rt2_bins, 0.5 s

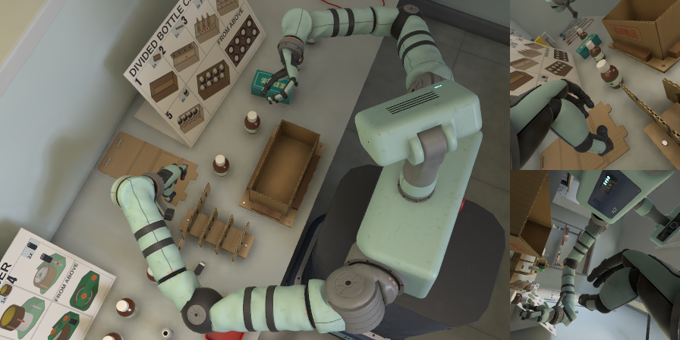R 436 -151 205, 42 87 -27, -77 50 40, 22, tips 13 22 104, 18 56 106, 3 57 105. L 560 118 87, -11 0 -99, 1 100 0, 20, tips 13 -16 91, 14 -62 91, 5 -37 63. Base. Camera 215 419 1326, 14 -32 -94, -91 -41 0

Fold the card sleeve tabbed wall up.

0 127 129 100 127 126 128 186 128 128 128 128 128 128 128 128 128 128 128 102 128 128 128 190 128 128 128 128 128 128 128 128 128 128 128 128
